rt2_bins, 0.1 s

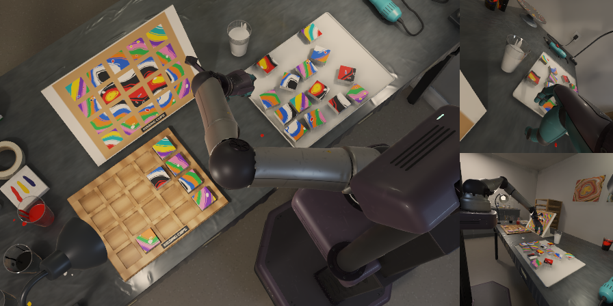R 517 107 73, 0 0 -100, 17 -99 0, 56, tips 15 15 124, 21 85 125, 4 85 125, -10 43 56, -22 42 51. Base. Camera -64 463 1448, 29 -17 -94, -51 -86 0

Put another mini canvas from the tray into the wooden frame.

0 135 110 127 128 127 130 108 128 128 128 128 128 128 128 128 128 128 128 128 128 128 128 128 128 128
